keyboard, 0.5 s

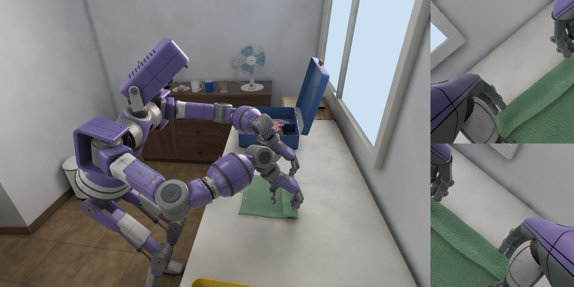R 196 629 668, -7 100 2, 99 7 -11, 50, tips 15 15 124, 21 80 125, 4 80 125, -13 80 122. L 234 629 839, -6 100 1, -95 -6 31, 50, tips 15 -14 124, 21 -79 125, 4 -79 125, -13 -80 122. Base. Camera 690, -4 49 87, 100 7 0

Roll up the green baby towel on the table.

R> d2 w1 j1 thumb 0 -2 0 index 0 1 0 middle 0 1 0 ring 0 2 0 L> d1 s1 j1 thumb 0 1 0 middle 0 -1 0 ring 0 -1 0
